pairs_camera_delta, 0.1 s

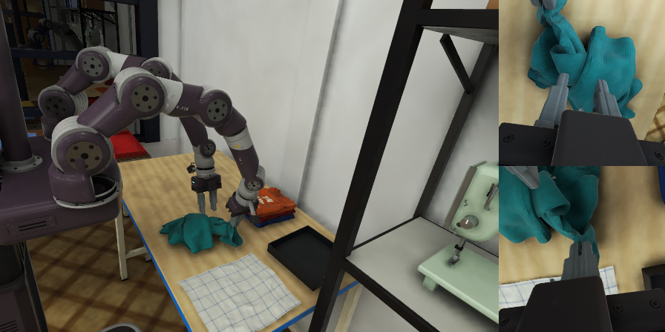R -51 195 1012, -30 72 63, 82 -15 55, 2. L -150 152 1046, 2 97 26, -82 16 -55, 34. Base. Camera 711, 11 -91 -41

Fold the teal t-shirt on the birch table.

R: position x=+0 y=-1 z=-1 rotation rx=-0.1 ry=+0.0 rz=+0.0 grip=-2 | L: position x=-1 y=-1 z=+1 | base forward=+0 left=+0 turn_left=+0.0
